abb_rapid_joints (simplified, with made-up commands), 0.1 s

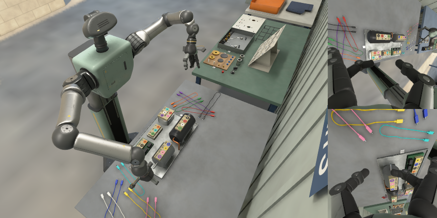R joints 106 49 -124 87 -64 25 -47, 548 -319 178, -9 24 -97, -99 7 11, 48, tips 0 -40 138, 23 103 129, 0 26 131, -23 103 129. L joints 150 89 -120 122 -82 34 -136, 424 329 413, 23 -52 -82, -7 -85 52, 48, tips 0 40 139, 23 -99 133, 0 -26 131, -23 -100 132. Torso joints 816. Base. Camera 905 -640 1247, -38 54 -75, 84 55 -4
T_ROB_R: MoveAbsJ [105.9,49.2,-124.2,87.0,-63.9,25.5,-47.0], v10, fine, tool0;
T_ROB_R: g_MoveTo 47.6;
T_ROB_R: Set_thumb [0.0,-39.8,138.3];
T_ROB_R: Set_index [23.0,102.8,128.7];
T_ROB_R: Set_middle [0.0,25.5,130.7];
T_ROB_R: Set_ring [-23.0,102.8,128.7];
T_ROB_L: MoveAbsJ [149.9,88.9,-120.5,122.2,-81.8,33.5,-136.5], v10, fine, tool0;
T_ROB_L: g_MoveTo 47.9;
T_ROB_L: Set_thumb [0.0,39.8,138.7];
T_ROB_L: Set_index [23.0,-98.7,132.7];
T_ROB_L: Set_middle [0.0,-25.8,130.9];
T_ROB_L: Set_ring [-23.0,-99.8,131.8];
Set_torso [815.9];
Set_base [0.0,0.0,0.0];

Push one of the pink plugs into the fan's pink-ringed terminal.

T_ROB_R: MoveAbsJ [98.7,43.2,-126.1,73.4,-60.8,30.9,-69.4], v600, fine, tool0;
T_ROB_R: g_MoveTo 34.7;
T_ROB_R: Set_thumb [0.0,-29.8,128.7];
T_ROB_R: Set_index [23.0,102.3,129.3];
T_ROB_R: Set_middle [0.0,21.2,130.5];
T_ROB_R: Set_ring [-23.0,102.3,129.3];
T_ROB_L: MoveAbsJ [149.8,88.7,-120.5,122.2,-81.8,33.4,-136.4], v10, fine, tool0;
T_ROB_L: g_MoveTo 35.1;
T_ROB_L: Set_thumb [0.0,29.8,129.1];
T_ROB_L: Set_index [23.0,-102.6,128.8];
T_ROB_L: Set_middle [0.0,-21.5,130.6];
T_ROB_L: Set_ring [-23.0,-103.3,128.4];
Set_base [0.0,0.1,0.0];
